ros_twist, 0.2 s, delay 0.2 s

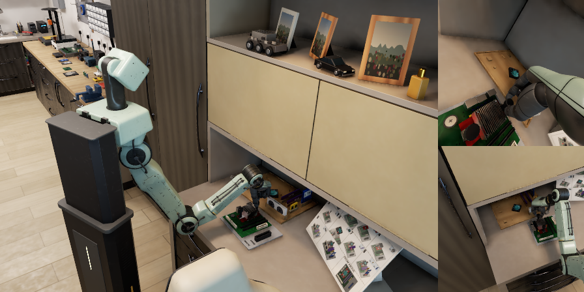R 572 -262 89, 0 0 -100, 100 7 0, 6, tips 15 38 149, 26 72 151, 8 54 85, -14 50 75. Base. Camera -702 -895 1148, 73 49 -47, 56 -83 1

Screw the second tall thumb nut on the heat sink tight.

twist: {linear: {x: 0.000, y: 0.000, z: 0.000}, angular: {x: 0.00, y: 0.00, z: 0.00}}
gripper: {position: 0.007}
thumb: {thumb_x: -0.022, thumb_y: -0.104, thumb_z: 0.024}
index: {index_x: -0.015, index_y: 0.101, index_z: 0.028}
middle: {middle_x: 0.000, middle_y: 0.000, middle_z: 0.000}
ring: {ring_x: 0.000, ring_y: 0.000, ring_z: 0.000}
cmd_vel: {linear: {x: 0.000, y: 0.000}, angular: {z: 0.00}}
